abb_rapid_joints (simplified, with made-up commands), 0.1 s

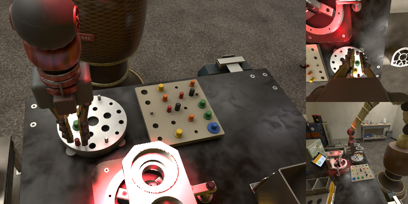R joints -10 27 33 81 0 38 -10, 633 109 72, 0 0 -100, 35 -94 0, 16. Torso joints 143. Base. Camera 920 265 547, -65 0 -76, -10 99 8
MoveAbsJ [-10.3,26.8,33.5,80.9,-0.3,38.5,-10.1], v10, fine, tool0;
g_MoveTo 16.3;
Set_torso [143.3];
Set_base [0.0,0.0,0.0];

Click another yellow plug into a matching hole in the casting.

MoveAbsJ [-12.8,25.8,33.3,81.4,-0.4,39.2,-7.5], v150, fine, tool0;
g_MoveTo 24.3;
